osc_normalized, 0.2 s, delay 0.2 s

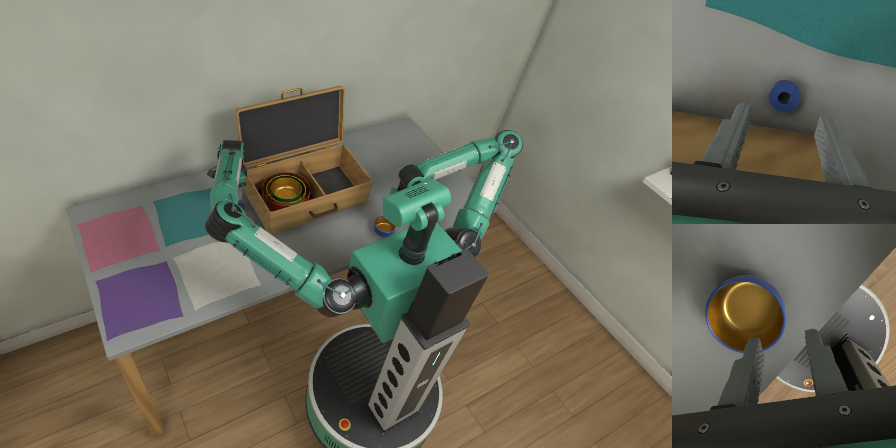R 330 -190 906, 1 1 -100, -70 -71 -1, 35. L 709 312 898, 1 -1 -100, 100 1 1, 55. Base. Camera -589 790 2293, 53 -40 -75, -50 -86 11

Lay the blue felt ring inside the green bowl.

[0.000, 0.000, 0.000, 0.000, 0.000, 0.000, 0.36, 0.009, -0.028, -0.095, 0.000, 0.000, 0.000, 0.01, 0.000, 0.000, 0.000]
